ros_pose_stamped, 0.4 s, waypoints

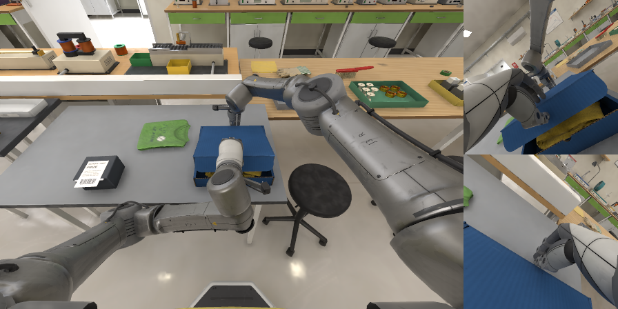R 826 -5 48, -3 0 -100, 100 1 -3, 0, tips 18 46 134, 25 58 136, 7 55 136, -12 55 131. L 523 -9 160, 49 0 -87, -87 0 -49, 30, tips 15 -27 134, 25 -74 135, 7 -74 136, -12 -74 131. Base. Head 0 49. Camera 134 0 623, 66 0 -75, 0 -100 0
right_pose: {position: {x: 0.8261, y: -0.0045, z: 0.0482}, orientation: {x: -0.705, y: -0.709, z: 0.011, w: 0.012}}
right_gripper: {position: 0.0000}
right_thumb: {thumb_x: 0.0178, thumb_y: 0.0461, thumb_z: 0.1344}
right_index: {index_x: 0.0246, index_y: 0.0576, index_z: 0.1356}
right_middle: {middle_x: 0.0068, middle_y: 0.0551, middle_z: 0.1355}
right_ring: {ring_x: -0.0115, ring_y: 0.0553, ring_z: 0.1312}
left_pose: {position: {x: 0.5226, y: -0.0085, z: 0.1603}, orientation: {x: -0.685, y: 0.683, z: -0.178, w: 0.180}}
left_gripper: {position: 0.0303}
left_thumb: {thumb_x: 0.0148, thumb_y: -0.0274, thumb_z: 0.1339}
left_index: {index_x: 0.0250, index_y: -0.0739, index_z: 0.1354}
left_middle: {middle_x: 0.0065, middle_y: -0.0739, middle_z: 0.1355}
left_ring: {ring_x: -0.0115, ring_y: -0.0741, ring_z: 0.1310}
base: {forward: 0.0000, left: 0.0000, turn_left: 0.000}
head: {pan: 0.001, tilt: 0.850}

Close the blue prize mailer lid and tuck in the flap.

right_pose: {position: {x: 0.8260, y: -0.0044, z: 0.0477}, orientation: {x: -0.705, y: -0.709, z: 0.012, w: 0.013}}
right_thumb: {thumb_x: 0.0178, thumb_y: 0.0499, thumb_z: 0.1332}
right_index: {index_x: 0.0241, index_y: 0.0554, index_z: 0.1349}
right_middle: {middle_x: 0.0067, middle_y: 0.0539, middle_z: 0.1350}
left_pose: {position: {x: 0.5240, y: -0.0085, z: 0.1493}, orientation: {x: -0.676, y: 0.673, z: -0.211, w: 0.212}}
left_thumb: {thumb_x: 0.0144, thumb_y: -0.0271, thumb_z: 0.1344}
left_index: {index_x: 0.0251, index_y: -0.0743, index_z: 0.1354}
left_middle: {middle_x: 0.0066, middle_y: -0.0743, middle_z: 0.1356}
left_ring: {ring_x: -0.0116, ring_y: -0.0742, ring_z: 0.1311}
base: {forward: -0.0002, left: 0.0000, turn_left: 0.000}
